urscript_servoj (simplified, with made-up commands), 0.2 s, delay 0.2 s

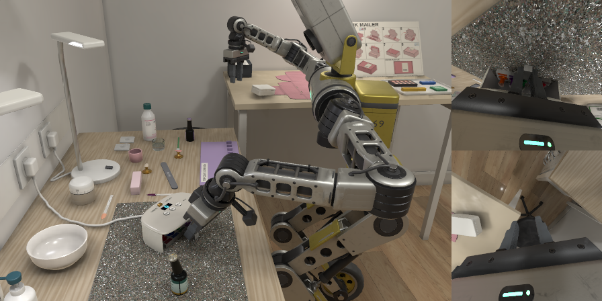R joints 100 72 -73 102 -81 115 -117, 386 -376 918, 0 0 -100, 50 87 0, 35. L joints 110 105 -110 112 93 -62 -17, 381 451 772, 46 -20 -87, 40 92 1, 15. Torso joints 223. Base. Camera 199 1172 1314, 13 -90 -42, -99 -15 0
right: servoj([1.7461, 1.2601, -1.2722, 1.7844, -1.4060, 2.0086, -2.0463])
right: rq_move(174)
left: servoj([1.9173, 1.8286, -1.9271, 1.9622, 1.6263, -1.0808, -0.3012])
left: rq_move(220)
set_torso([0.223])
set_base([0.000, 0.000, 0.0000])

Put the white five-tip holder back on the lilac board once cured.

right: servoj([1.7461, 1.2607, -1.2720, 1.7851, -1.4063, 2.0078, -2.0464])
left: servoj([1.9183, 1.8348, -1.9209, 1.9650, 1.6281, -1.0889, -0.3045])
left: rq_move(255)
